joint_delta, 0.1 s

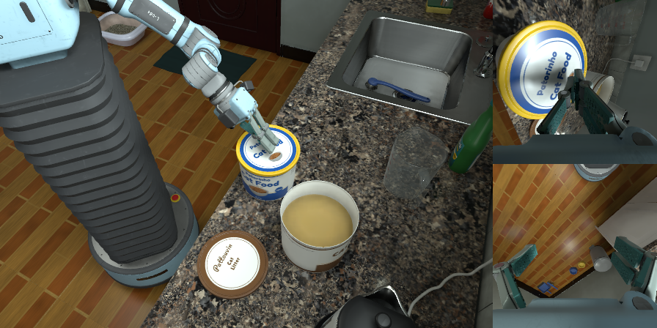R joints 70 0 46 0 -115 0, 554 -212 1126, 0 0 -100, 0 100 0, 120. L joints 10 44 111 11 -89 -36, 441 494 1073, 49 51 -71, 48 52 70, 0. Torso joints 488. Camera 976 303 1713, -60 15 -78, 30 95 -6

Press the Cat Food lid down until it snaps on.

R502500495500502500500 L494488491487513495500
